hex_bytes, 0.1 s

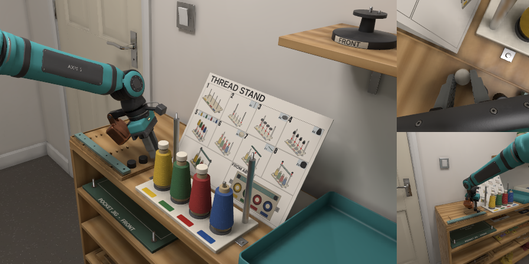R -109 613 1054, 37 93 -7, -19 0 -98, 27. Camera 648, 2 46 89, 100 -4 0

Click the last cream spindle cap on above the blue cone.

86C8A0741800800800D8E
